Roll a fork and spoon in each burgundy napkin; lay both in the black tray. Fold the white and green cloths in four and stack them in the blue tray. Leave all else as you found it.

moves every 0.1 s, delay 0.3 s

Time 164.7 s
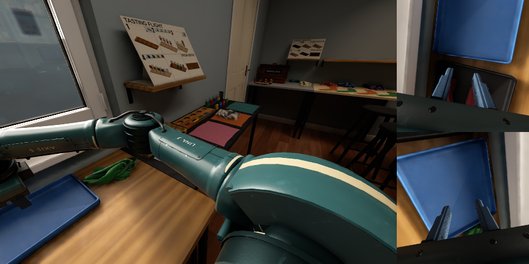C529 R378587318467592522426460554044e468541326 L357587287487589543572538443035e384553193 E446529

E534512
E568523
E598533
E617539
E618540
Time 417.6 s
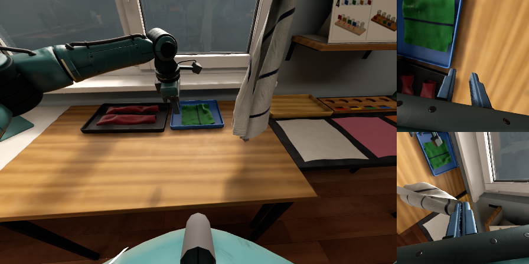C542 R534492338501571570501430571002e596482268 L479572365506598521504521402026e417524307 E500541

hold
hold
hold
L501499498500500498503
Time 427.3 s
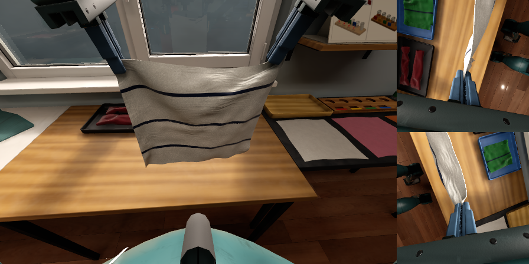C542 R532519321477595523504477597002e605494273 L463522319507598520503520402002e396501284 E500541

R500502499499500500500 Le502495497
hold
hold
hold
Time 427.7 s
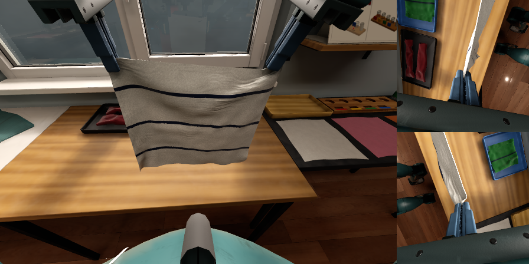C542 R532521320476595521503479598002e606494273 L461521319500598521502521402002e397497283 E500541

hold
hold
hold
hold
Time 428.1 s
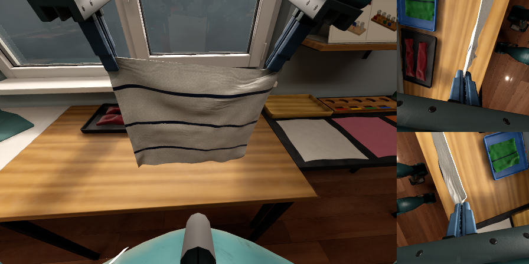C542 R532521320476595521503480598002e606494273 L461521319500598521502521402002e397497282 E500541

hold
hold
hold
hold
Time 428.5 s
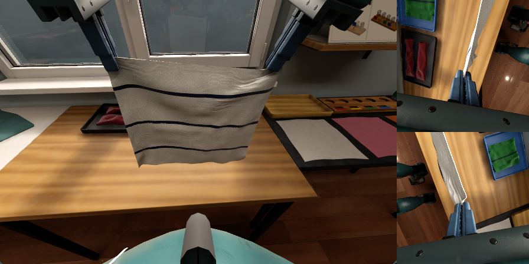C542 R532521320476595521503480598002e606494273 L461521319500598521502521402002e397497282 E500541

hold
hold
hold
hold
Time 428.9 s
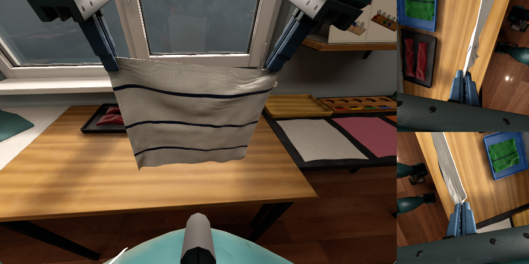C542 R532521320476595521503480598002e606494273 L461521319500598521502521402002e397497282 E500541

hold
hold
hold
hold
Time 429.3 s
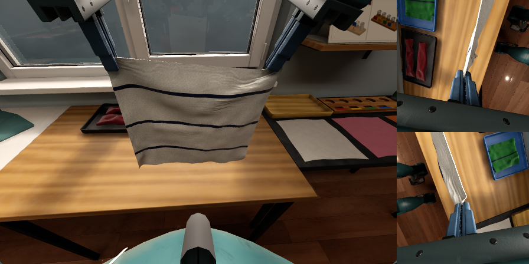C542 R532521320476595521503480598002e606494273 L461521319500598521502521402002e397497282 E500541

hold
hold
hold
hold
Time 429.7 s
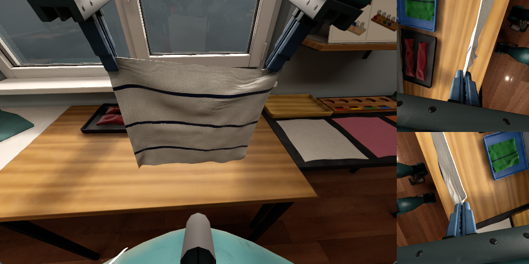C542 R532521320476595521503480598002e606494273 L461521319500598521502521402002e397497282 E500541

hold
R500500497 L500501497
R500501493 L500502494e498495494
R501502489499499499500 L500502490499500500500e497492490
R501502486 L500502486e496495491
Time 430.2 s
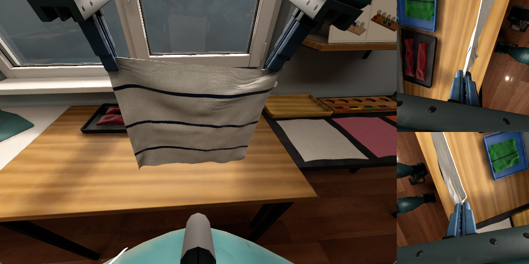C542 R532521320476595521503480598002e606494273 L461521319500598521502521402002e397497282 E500541

R501503482498499499500 L499503482499500500500e495498493
R501504479 L499504479e494499493
R501504478499499499500 L500504477499500500500
R501504477498499499500 L500505476498500500500
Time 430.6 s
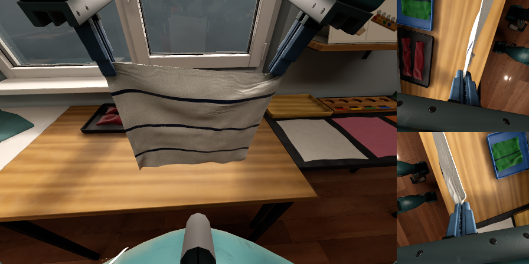C542 R532522315477595520502480598002e608494271 L461522314500598520502520402002e395495278 E500541

R501504476498499499500 L500505477
R501505477498499499500 L500505477498500500500
R501506478498498499500 L500506478
R501508479498498499500 L500509480498500500500
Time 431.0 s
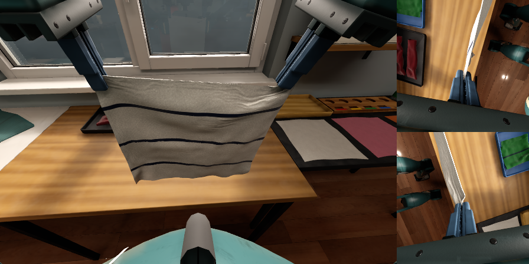C542 R532524305478596517501483598002e611495268 L461524303500598518502518402002e392495276 E500541

R501513483e505502493 L500513483
R500517486498500499500 L499517486498500500500
R500520488 L499520488498500500500e495504497
R500521490498500500500 L500521490498500500500e496503497
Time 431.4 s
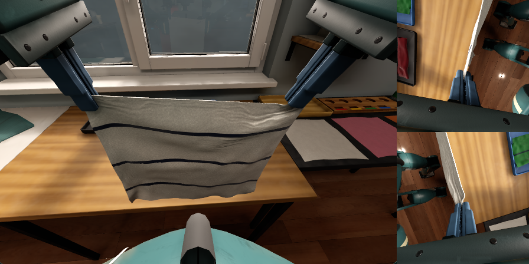C542 R533527295479597515498484599002e613496265 L461527294500599516502516401002e390496274 E500541

R501522491498500500500 L500521491
R501522494498500500500 L500522494499500500500
R501523497 L500523497
R500523498499500500500 L500523499499500500500
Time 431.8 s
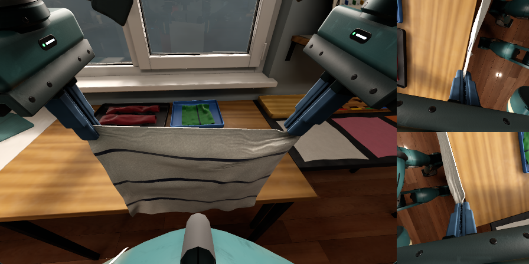C542 R533536290479597512498487599002e615499264 L461536289500599513502513401002e388498273 E500541

R500522499499500500500 L499522499
R500521500e502504501 L499521500499500500500
R500519500 L500518500
R501515500 L500515500
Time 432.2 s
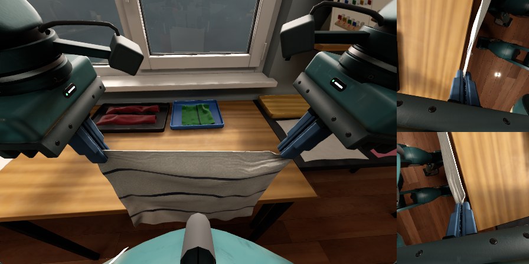C542 R533546289479597511498489599002e617503266 L461546288500599512502512401002e387502275 E500541

R501511499499500500500 L500511500
R500508500 L500508500
L500504500
hold
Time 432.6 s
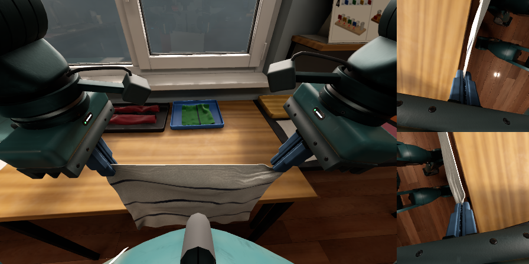C542 R533554289479597510498489599002e617504266 L461554288500599511502511401002e386504277 E500541

hold
R500500502 L499500502
R500501505 L499501505
R500501508 L500501508499500500500
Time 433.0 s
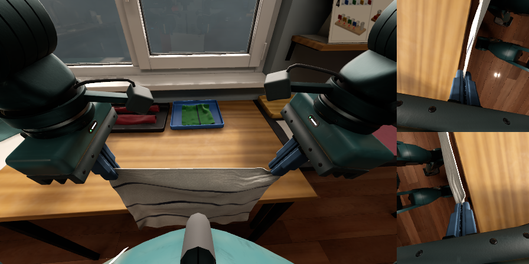C542 R533555289479597510498490599002e617505267 L461556288500599511502511401002e387504277 E500541

R500501510 L500501510
R500502512 L500501512
R500502513499500499500 L500502514
R500502516 L499502516
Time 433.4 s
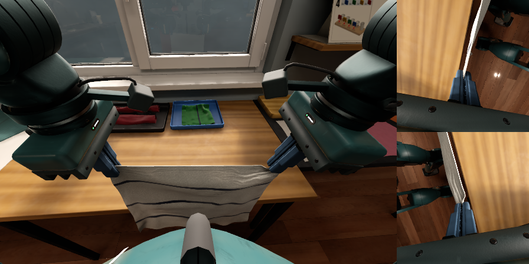C542 R533555292479597510498490599002e617505268 L461556290500600510502510401002e387506278 E500541

R500503518 L499502518500500500500
R500503520 L500503520
R500503522499500500500e495499507 L500503522500500500500
R500504523 L499504523
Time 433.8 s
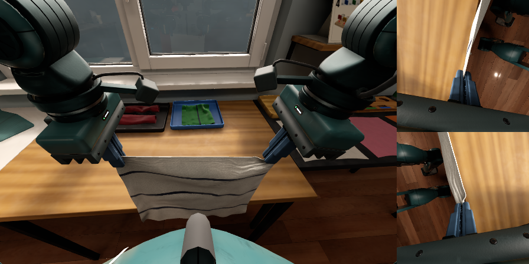C542 R533556299479597509498491600002e615506271 L461557298500600510502510400002e387507280 E500541

R500505523 L499505523
R500507522 L500506523500500500500
R500507522 L500507522
R499508522 L500507522
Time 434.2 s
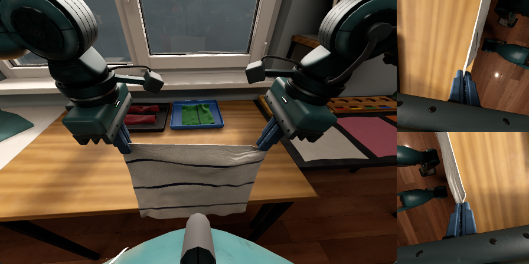C542 R532558308479598508498492600002e613506275 L461558307500600509502509400002e389510283 E500541

R499508523 L500508522
R500508523 L499508523e505502506
R500508522 L499508523e505501506
R500508522 L500507522
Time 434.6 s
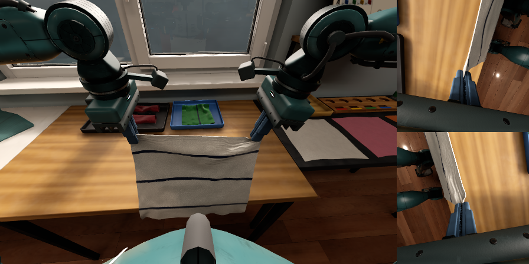C542 R532561318479598508498492600002e610508280 L461561316500600509502509400002e391512287 E500541

R500508522 L500508522
R500509522 L499509522
R499509521e492502509 L499509522
R499510521501500500500e492502508 L500510521
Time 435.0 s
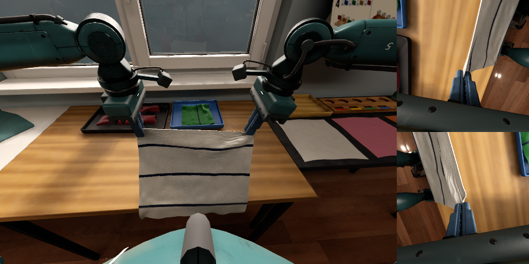C542 R532565328479598508498492600002e607510285 L461565327500600509502509400002e393514290 E500541

R500512521e492504509 L500512521501500500500
R500513521501500500500 L500512521
R500512520 L500512520502501500500
R500512520501500500500 L499512520
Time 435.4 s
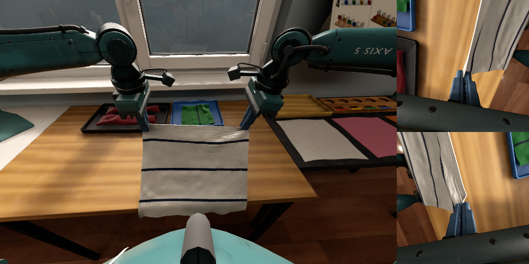C542 R532569337479597509498491600002e603511289 L460570336499600509502509400002e396517294 E500541

R499512520 L499512521
R500512521501500500500 L500512521501500500500
R500512521 L500513520e508504506
R500513520501500500500 L500512520e509502506
